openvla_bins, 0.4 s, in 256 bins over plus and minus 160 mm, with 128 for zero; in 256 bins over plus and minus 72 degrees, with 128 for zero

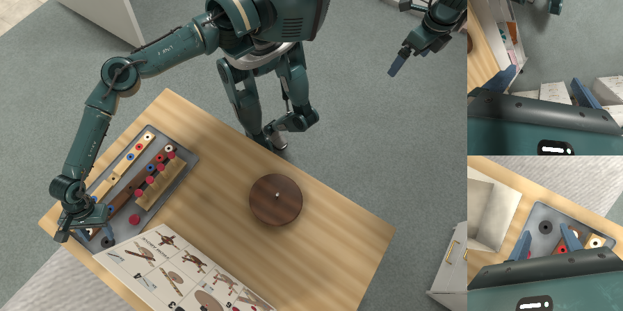R -387 231 872, 4 72 69, -100 7 -1, 58. L 470 -253 817, 2 40 91, 83 -52 21, 110. Base. Camera 965, -2 -40 -91

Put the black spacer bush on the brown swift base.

128 132 136 128 128 128 134 128 128 128 128 128 128 255 128 128 128
